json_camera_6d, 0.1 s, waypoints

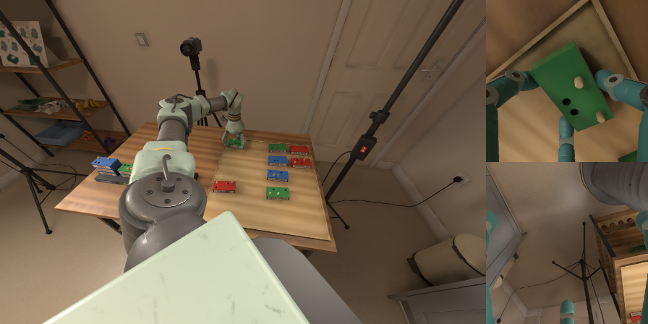R 379 283 114, 0 71 71, -57 -58 58, 142, tips 0 -82 147, 71 41 147, -71 41 147. L -38 -97 861, 1 70 71, 25 -69 68, 61, tips 0 40 146, 32 -20 146, -33 -20 146. Base. Head 55 45. Camera 576, 0 -70 -71
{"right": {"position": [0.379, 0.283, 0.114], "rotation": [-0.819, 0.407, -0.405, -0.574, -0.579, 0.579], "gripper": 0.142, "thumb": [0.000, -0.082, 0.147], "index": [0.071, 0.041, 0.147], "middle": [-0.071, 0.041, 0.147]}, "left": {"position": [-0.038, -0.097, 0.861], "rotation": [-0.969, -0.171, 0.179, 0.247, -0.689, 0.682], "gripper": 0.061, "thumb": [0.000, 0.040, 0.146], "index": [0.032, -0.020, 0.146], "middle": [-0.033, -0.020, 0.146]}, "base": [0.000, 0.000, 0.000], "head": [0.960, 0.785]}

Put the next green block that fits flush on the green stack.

{"right": {"position": [0.379, 0.283, 0.114], "rotation": [-0.819, 0.407, -0.404, -0.574, -0.580, 0.578], "gripper": 0.142, "thumb": [0.000, -0.082, 0.147], "index": [0.071, 0.041, 0.147], "middle": [-0.071, 0.041, 0.147]}, "left": {"position": [-0.038, -0.108, 0.850], "rotation": [-0.969, -0.172, 0.179, 0.248, -0.689, 0.681], "gripper": 0.046, "thumb": [0.000, 0.035, 0.146], "index": [0.029, -0.016, 0.146], "middle": [-0.030, -0.016, 0.145]}, "base": [0.001, 0.000, 0.000], "head": [0.950, 0.786]}
